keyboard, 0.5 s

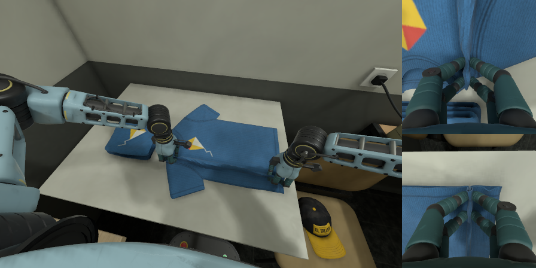R 276 537 222, 0 100 0, -20 0 -98, 1, tips 18 -7 132, 19 10 132, -19 9 132, -19 -8 132. L -122 537 304, 0 100 0, -20 0 -98, 0, tips 19 6 131, 19 -10 132, -19 -12 132, -19 4 132. Base. Head 11 52. Camera 1354, 0 78 62, 100 0 0

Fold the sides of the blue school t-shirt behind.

R> d3 r27 w7 x1 index 0 0 1 L> d1 r27 w8
